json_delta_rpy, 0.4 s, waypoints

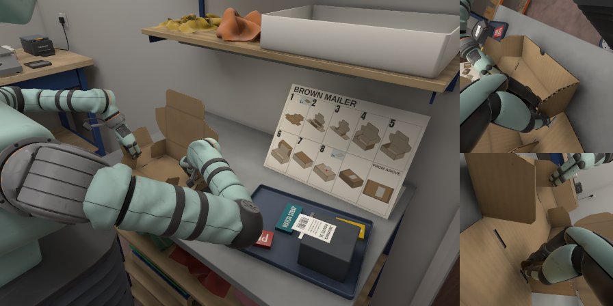R 503 -41 825, 37 8 -93, 5 99 10, 0, tips 12 34 104, 18 44 106, 2 44 105. L 430 173 861, 24 13 -96, 1 99 14, 3, tips 13 -32 105, 18 -48 105, 3 -46 106. Base. Camera -60 -647 1415, 66 53 -52, 62 -78 -1

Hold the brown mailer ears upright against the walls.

{"right": {"position": {"x": -0.6, "y": 0.3, "z": -3.1}, "rotation": {"roll": 0.0, "pitch": 0.4, "yaw": 0.0}, "thumb": {"thumb_x": 6.5, "thumb_y": 26.9, "thumb_z": -14.0}, "index": {"index_x": -2.4, "index_y": -22.9, "index_z": -12.0}, "middle": {"middle_x": 1.2, "middle_y": -7.3, "middle_z": -3.4}}, "left": {"position": {"x": 7.6, "y": -0.3, "z": -4.9}, "rotation": {"roll": 0.1, "pitch": 1.4, "yaw": 0.0}, "grip": 0.00, "thumb": {"thumb_x": 1.0, "thumb_y": -11.7, "thumb_z": -3.9}, "index": {"index_x": -0.4, "index_y": 8.3, "index_z": -2.2}, "middle": {"middle_x": 0.9, "middle_y": 5.7, "middle_z": -2.1}}, "base": {"forward": 0.0, "left": -0.1, "turn_left": 0.0}}
